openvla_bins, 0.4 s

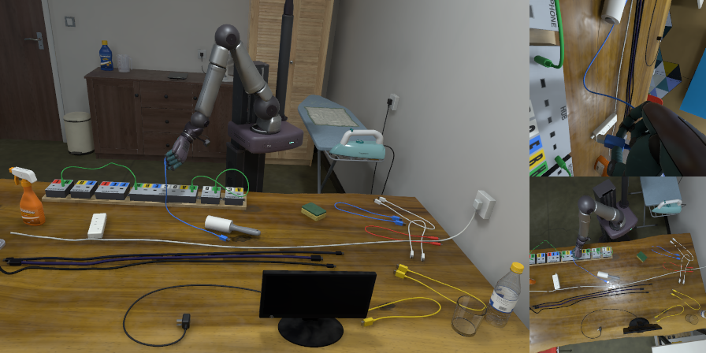R -412 -48 1655, -86 48 19, 25 71 -66, 2, tips 17 34 106, 18 58 109, 6 45 63, -10 43 56, -22 42 51. Base. Camera 1647, 7 -90 -43

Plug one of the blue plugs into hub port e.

101 139 145 91 148 142 0 128 128 128 128 128 128 128 128 128 128 128 128 128 128 128 128 128 128
